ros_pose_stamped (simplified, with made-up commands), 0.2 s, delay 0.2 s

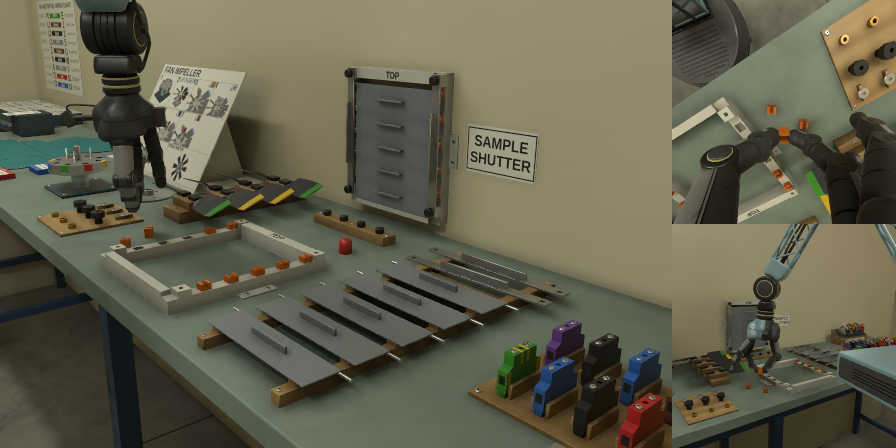R 442 354 940, 3 6 -100, 40 92 7, 8, tips 0 -17 175, 30 94 176, 0 14 178, -30 99 175. Camera 214 -790 1225, 46 84 -29, 88 -48 0
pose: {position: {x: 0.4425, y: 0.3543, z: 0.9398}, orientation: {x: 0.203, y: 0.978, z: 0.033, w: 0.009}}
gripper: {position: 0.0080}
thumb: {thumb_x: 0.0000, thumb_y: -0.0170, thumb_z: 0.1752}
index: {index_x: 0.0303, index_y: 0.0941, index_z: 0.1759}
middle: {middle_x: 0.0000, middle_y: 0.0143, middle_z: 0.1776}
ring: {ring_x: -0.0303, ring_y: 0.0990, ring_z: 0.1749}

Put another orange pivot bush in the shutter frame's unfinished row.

pose: {position: {x: 0.4641, y: 0.2967, z: 0.9325}, orientation: {x: -0.037, y: 0.999, z: 0.032, w: -0.003}}
gripper: {position: 0.0000}
thumb: {thumb_x: 0.0000, thumb_y: -0.0064, thumb_z: 0.1713}
index: {index_x: 0.0303, index_y: 0.0942, index_z: 0.1758}
middle: {middle_x: 0.0000, middle_y: -0.0021, middle_z: 0.1711}
ring: {ring_x: -0.0303, ring_y: 0.0988, ring_z: 0.1752}
